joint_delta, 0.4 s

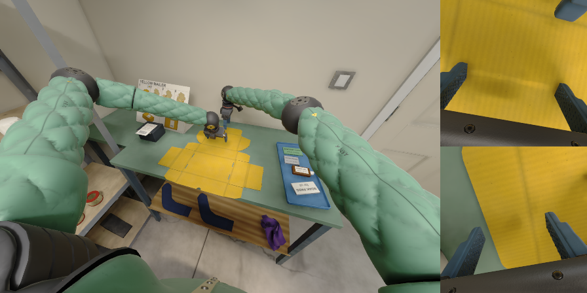R joints 90 -12 -114 36 -68 79 -45, 956 233 892, -7 0 -100, -100 0 7, 76. L joints 100 47 -122 106 62 -53 72, 835 264 858, 43 0 -90, 0 -100 0, 110. Torso joints 677. Base. Head 17 41. Camera 146 30 1443, 71 22 -67, 29 -96 0

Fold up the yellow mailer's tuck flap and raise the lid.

R501500500500500501500500 L497506498513494495507501 B500500500
